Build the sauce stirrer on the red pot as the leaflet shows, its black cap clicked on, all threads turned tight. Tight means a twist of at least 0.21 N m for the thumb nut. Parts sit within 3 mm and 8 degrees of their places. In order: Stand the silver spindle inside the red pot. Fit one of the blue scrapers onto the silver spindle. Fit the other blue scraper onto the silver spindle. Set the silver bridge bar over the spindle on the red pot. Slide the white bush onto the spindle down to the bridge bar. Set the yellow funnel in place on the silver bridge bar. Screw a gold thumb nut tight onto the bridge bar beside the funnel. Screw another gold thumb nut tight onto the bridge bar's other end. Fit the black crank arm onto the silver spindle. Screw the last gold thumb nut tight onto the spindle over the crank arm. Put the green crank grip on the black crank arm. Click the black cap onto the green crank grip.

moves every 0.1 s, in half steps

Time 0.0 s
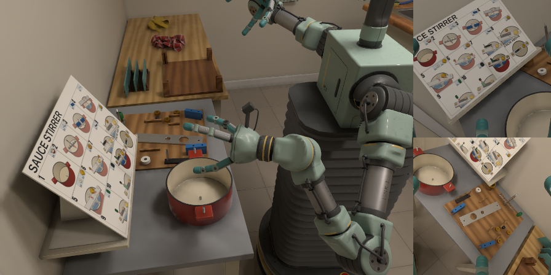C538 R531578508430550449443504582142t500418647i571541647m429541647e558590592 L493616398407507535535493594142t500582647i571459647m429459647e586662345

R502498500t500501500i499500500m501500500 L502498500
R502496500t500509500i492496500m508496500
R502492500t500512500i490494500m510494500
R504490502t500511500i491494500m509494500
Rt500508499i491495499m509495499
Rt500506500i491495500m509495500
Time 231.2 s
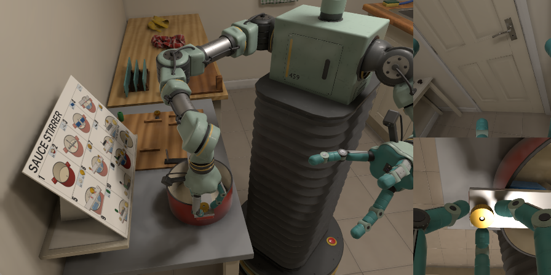C538 R494665385499600500535500594034t500475646i521513646m478513647e475593452 L559598337412507453453493588142t500582647i571459647m429459647e659644371

R500498504502364498500
R500498502500362500500
R500498504500362500500
R500496504500362500500
R500496504500364498500
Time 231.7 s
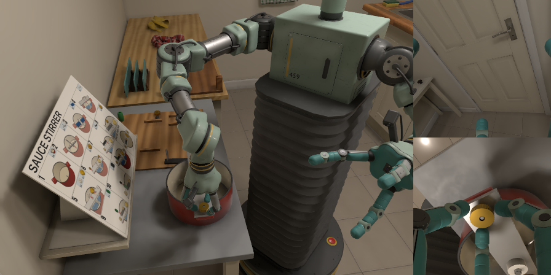C538 R494665385499600500437499577034t500475646i521513646m478513647e476588451 L559598337412507453453493588142t500582647i571459647m429459647e659644371

R500498504500364498500
R500498504500364500500
R500496502500364500500e506494494
R500496502500362500500
R500498504502362500500
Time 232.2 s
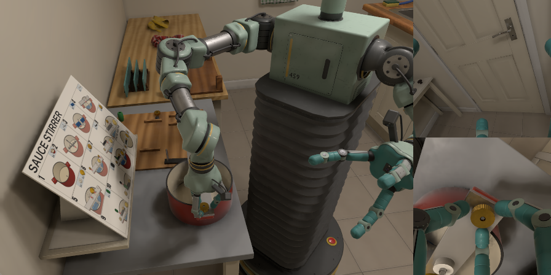C538 R494665385499600500401499485034t500475646i521513646m478513647e476585451 L559598337412507453453493588142t500582647i571459647m429459647e659644371

R498496504502362500500
R500498504502364500500
R500498502500372498500
R500498502500410498500
R500496502500452500500
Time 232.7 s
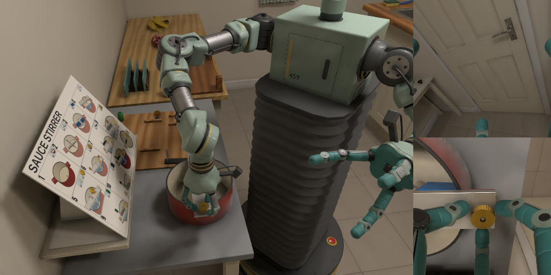C538 R494665385500600500465500406034t500475646i521513646m478513647e477583450 L559598337412507453453493588142t500582647i571459647m429459647e659644371

hold
Rt500503500i497498500m504498500
R500498504t500504500i496498500m504497500
Ri496498500m504497500
Rt500504500i496497500m504497500
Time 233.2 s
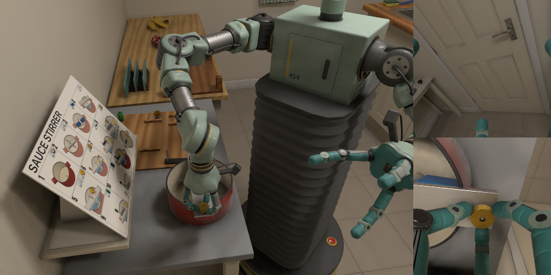C538 R494665385500600500472500404028t500478646i519511646m481511647e477582450 L559598337412507453453493588142t500582647i571459647m429459647e659644371

Rt500504500i496497500m501500500
Rt500502501i501500500
Rt500503499i494497497m507496497
Rt500508496i488493493m514492493
Rt500510495i485491492m516490492
Rt500510495
Ri485492492
Rm515491492
Rt500510495i484492492
hold
R500496504500508500500t500511495m516490491
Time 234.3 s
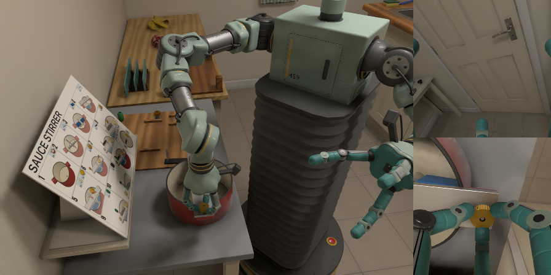C538 R494665385499600500471500404022t500481646i517510646m483510646e477582450 L559598337412507453453493588142t500582647i571459647m429459647e659644371

R500496504498546500500i484492492
R500496504498590500500
R500496504498624500500
R500496504500634500500
R500496504500638500500
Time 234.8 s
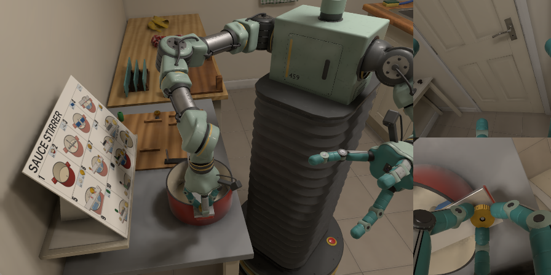C538 R494665385499600500414500448022t500481646i517510646m484510646e477584450 L559598337412507453453493588142t500582647i571459647m429459647e659644371

R500496504498638500500
R500496504498638500500e496522502
R500496504498636500500
R500496504500636500500
R500498504500638502500
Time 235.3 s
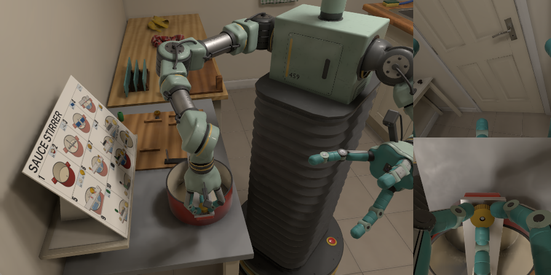C538 R494665385500600500412500547022t500481646i517509646m484510646e476587451 L559598337412507453453493588142t500582647i571459647m429459647e659644371

R500496504500638502500
R500496504498638502500
R500496504498636500500
R500496504498636500500
R500496504500638500500e502532498
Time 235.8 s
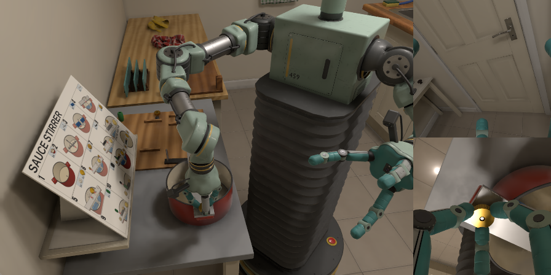C538 R494665385499600500496500600022t500481646i517509646m484509646e475591452 L559598337412507453453493588142t500582647i571459647m429459647e659644371

R500496504500638500500
R500498504500638502500i483493492m515491492
R500496504500636502500
R500496504500636502500
R500496504498636500500
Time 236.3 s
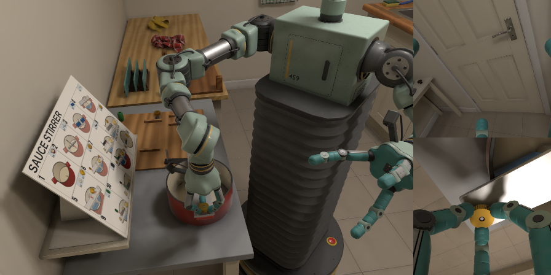C538 R494665385499600501584500554022t500481646i516510646m483509646e475597452 L559598337412507453453493588142t500582647i571459647m429459647e659644370

R500498504498638500500
R500498504498638500500
R500498504500638500500
R500496504500636500500
R500496504500636500500
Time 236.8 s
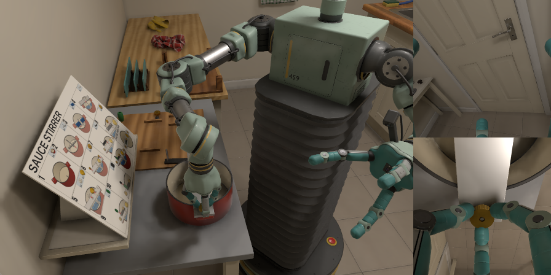C538 R494665385500600501589500455022t500481646i516510646m483509646e475603453 L559598337412507453453493588142t500582647i571459647m429459647e659644370

R500496504500636502500e510536499
R500498504500638502500
R500498504500630500500t500509496i488494494m513493494
R500498504498592500500t500503499i496498498m504498498
Rt500499500i501500500m499500500
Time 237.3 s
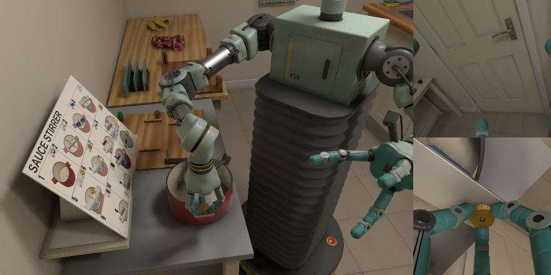C538 R494665385500600500521500402024t500481646i517510646m482510647e477610454 L559598337412507453453493588142t500582647i571459647m429459647e659644371

R500496504500514500500t500498500i501501500m498501500
Rt500496500i502502500m497501500
Rt500496500i502502500m497501500
Rt500498500i502501500
Rt500499500i502501500
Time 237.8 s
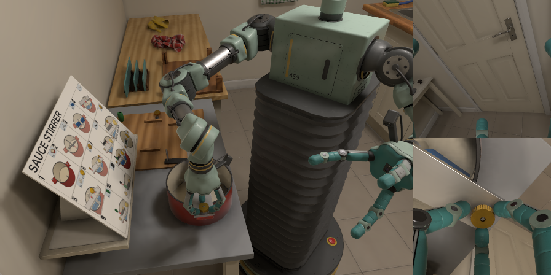C538 R494665385500600501518501402031t500476646i520512647m479512647e477610454 L559598337412507453453493588142t500582647i571459647m429459647e659644371

R500498502500492500500t500499500m499501500
R500498502500454500500i502500500
R500498502500410500500i501500500
R500496504500378500500
R500496504500366500500
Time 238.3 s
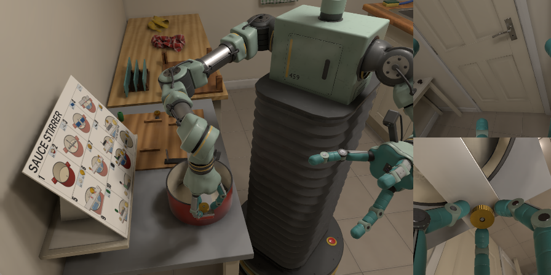C538 R494665385500600501565501424034t500475646i521512647m478512647e476607453 L559598337412507453453493588142t500582647i571459647m429459647e659644371

R500496504500364498500
R500498504500362498500
R500498502500364498500
R500498502500364500500
R500496502500364500500
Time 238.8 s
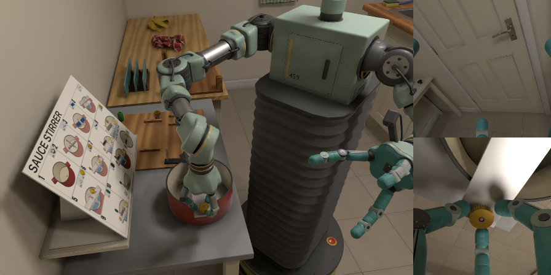C538 R494665385500600501598500517034t500475646i521512647m478512647e475600453 L559598337412507453453493588142t500582647i571459647m429459647e659644371

R500496504500362500500
R500496504500362500500
R500496504500362500500
R500498504500364500500
R500498502500364500500e504484496
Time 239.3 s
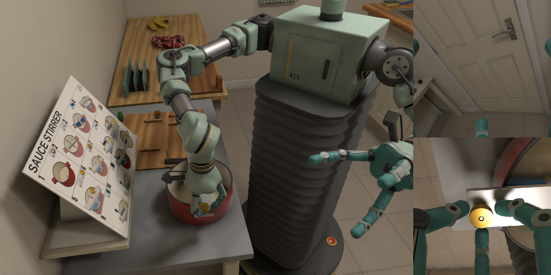C538 R494665385499600501544500590034t500475646i521512647m478512647e475593452 L559598337412507453453493588142t500582647i571459647m429459647e659644371

R500498502502364500500
R500496502502364498500
R500496504502364500500
R500498504500362498500
R500498504500362498500
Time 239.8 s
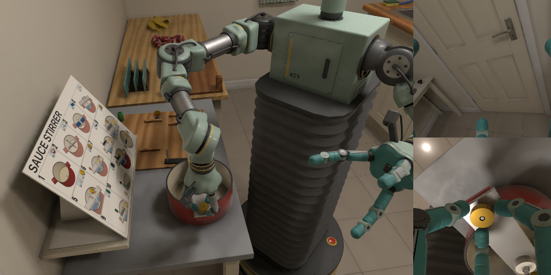C538 R494665385499600501437499578034t500475646i521512647m478512647e476589451 L559598337412507453453493588142t500582647i571459647m429459647e659644371

R500498504500362498500
R500496504500364500500
R500496504500364500500
R500496502500364500500
R500498502500362498500e504494498
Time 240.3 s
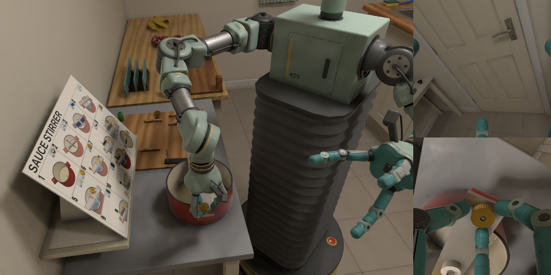C538 R494665385499600500400499496034t500475646i521512647m478512647e476585451 L559598337412507453453493588142t500582647i571459647m429459647e659644371

R498498502500362500500
R498498504500364500500
R500496504502364500500
R500496504502372500500
R500496502500408500500
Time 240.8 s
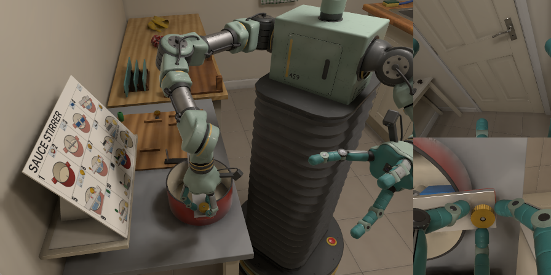C538 R494665385500600500460500408034t500475646i521512647m478512647e477583450 L559598337412507453453493588142t500582647i571459647m429459647e659644371

hold
hold
R500498504500498500500t500503501i496498500m505498500
Rt500504501i495497500m505497500
Rt500505500m505497500
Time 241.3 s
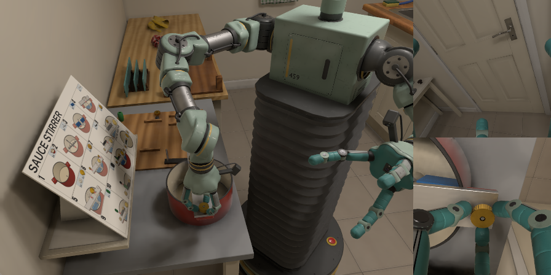C538 R494665385500600500471500404028t500478647i519511647m481511647e477582450 L559598337412507453453493588142t500582647i571459647m429459647e659644371

Rt500506500i495497500m505497500
Rt500506499i500500499m501499499
Rt500503498i495497497m505497497
Rt500508496i489493494m512493494
Rt500512494i483490491m518490490
Rt500513494i482490491m518490490
Ri483491491m517490491
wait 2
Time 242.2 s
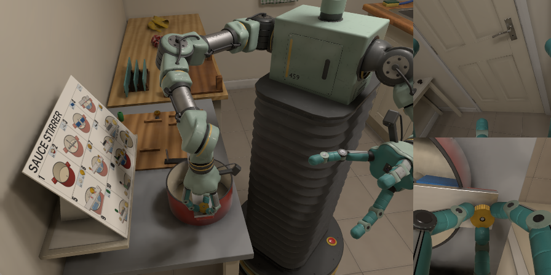C538 R494665385500600500471500404022t500481646i517510646m484510646e477582450 L559598337412507453453493588142t500582647i571459647m429459647e659644371

R500496504500546500500
R500496504500592500500
R500496504500626500500
R500496504498636500500e498520498
R500496504498638500500
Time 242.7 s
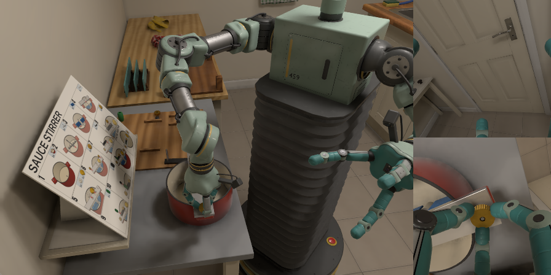C538 R494665385500600500420500440022t500481646i517509646m484510647e477584450 L559598337412507453453493588142t500582647i571459647m429459647e659644371

R500496504498638500500
R500496504498636500500
R500498504500636500500
R500496504500638502500
R500496504500638502500
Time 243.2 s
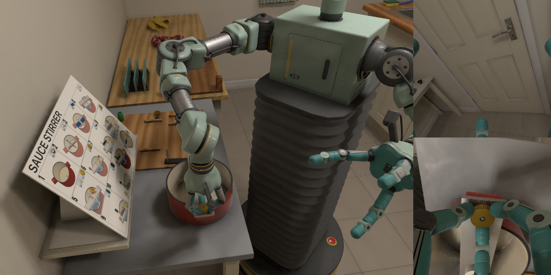C538 R494665385500600500408499538022t500481646i517509646m484510646e476587451 L559598337412507453453493588142t500582647i571459647m429459647e659644371

R500496504498638502500
R500496504498636500500e498526502 Le496502500
R500498504498636500500
R500498504500638500500
R500496504500638500500i482493491m516490491
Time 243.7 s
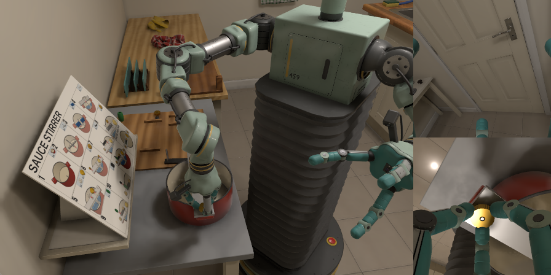C538 R494665385499600500486499599022t500481646i517509646m484509646e475591452 L559598337412507453453493588142t500582647i571459647m429459647e659644371

R500496504500638502500
R500496504500636502500
R500498504498636502500
R500498504498636500500
R500496504498638500500
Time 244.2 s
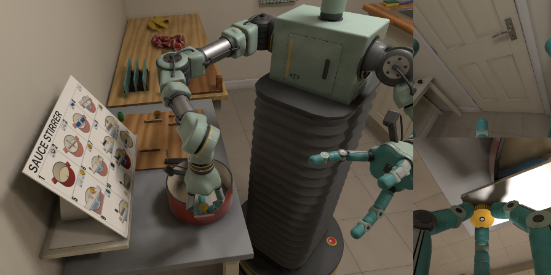C538 R494665385499600501578500563022t500481646i516510646m484509647e475596452 L559598337412507453453493588142t500582647i571459647m429459647e659644371

R500496504500638500500e504536502
R500496504500638500500
R500498504500636500500
R500496504500636500500
R500496504500636500500
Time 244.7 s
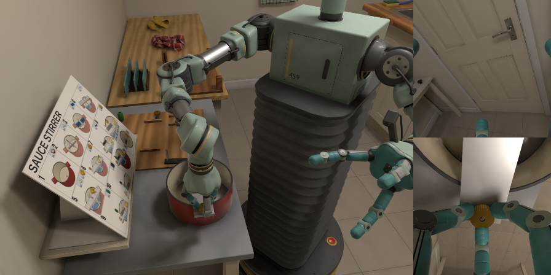C538 R494665385500600501594500465022t500481646i516510646m483509647e475603453 L559598337412507453453493588142t500582647i571459647m429459647e659644371

R500496504500638502500i484491492
R500496504500638502500
R502496504498630502500t500510495i488493494m513493493
R502496504498590500500t500503499i495498498m504497498
R502498504498546500500t500499500i500501500m499500500
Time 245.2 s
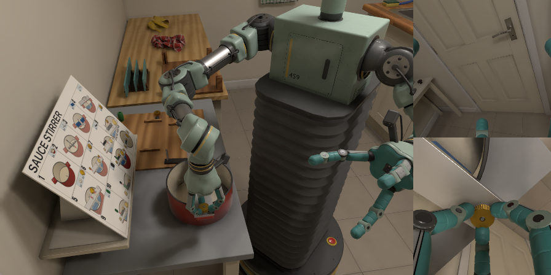C538 R494665385500600500524500403023t500481646i517510646m483510647e476609454 L559598337412507453453493588142t500582647i571459647m429459647e659644371

R500498504t500498500i501502500m498500500
Rt500497500i502502500m497501500
Rt500496500i503502500m497501500
Rm497501500
Rm498501500
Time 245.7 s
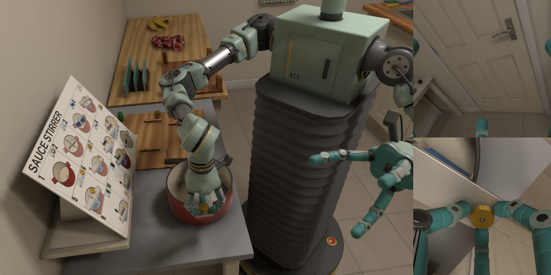C538 R494665385500600500518500402032t500476647i520512647m479512647e476609454 L559598337412507453453493588142t500582647i571459647m429459647e659644371

Rt500499500
Ri501500500
R500496502500492500500
R500496502500456500500
R500496502500412500500
R500496504500382500500
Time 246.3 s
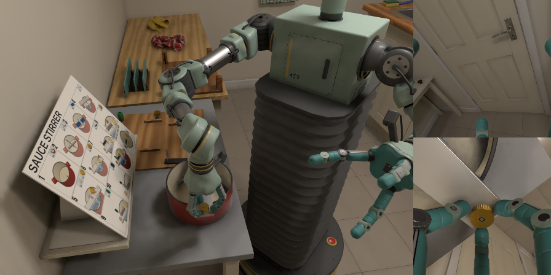C538 R494665385500600500548500412034t500475647i521512647m478512647e476608454 L559598337412507453453493588142t500582647i571459647m429459647e659644371

R500498504502370500500
R500496504502368500500
R500498504502366498500
R500496504500366498500
R500498504500366498500
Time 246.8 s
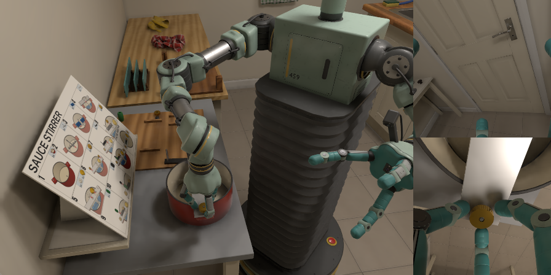C538 R494665385500600501600500494034t500475647i521512647m478512647e475601453 L559598337412507453453493588142t500582647i571459647m429459647e659644371

R500498504500368500500
R500496502500368500500
R500496502500368500500
R500496502500366500500e504484494
R500498504500366500500
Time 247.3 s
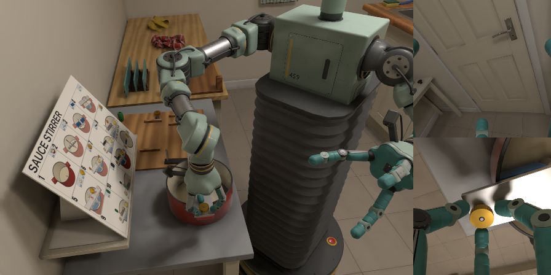C538 R494665385499600501558500581034t500475647i521512647m478512647e475595452 L559598337412507453453493588142t500582647i571459647m429459647e659644371

R500498504500366500500
R500496504502366498500
R500498504502368500500
R500496502500368500500
R500498502500366498500
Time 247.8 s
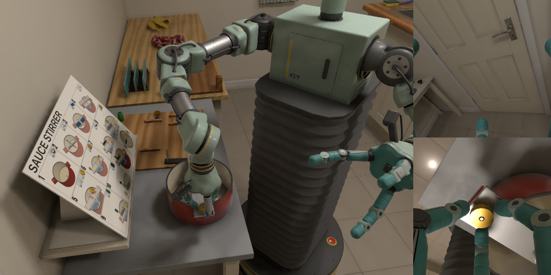C538 R494665385499600501463499593034t500475647i521512647m478512647e476590451 L559598337412507453453493588142t500582647i571459647m429459647e659644371

R500496504500366498500
R500496504500366500500
R500498504500368500500
R500498504500368500500
R500496502502368500500
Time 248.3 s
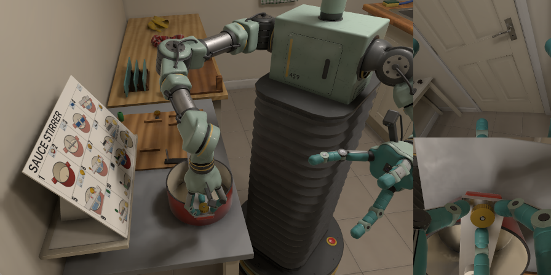C538 R494665385499600500402499518034t500475647i521512647m478512647e476586451 L559598337412507453453493588142t500582647i571459647m429459647e659644371

R500496502500374500500
R500498502500410500500
hold
R500498504
Rt500505500i496498500m505498500
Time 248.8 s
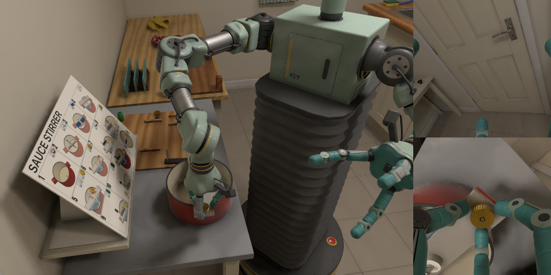C538 R494665385499600500405499468034t500475647i521512647m478512647e477584451 L559598337412507453453493588142t500582647i571459647m429459647e659644371

Ri495497500
Rt500505500m506497500
Rt500505500i495497500m506497500
Rt500503499i497498498m504498498
Rt500507497i490494495m510494495
Rt500512494i485491491m516491491
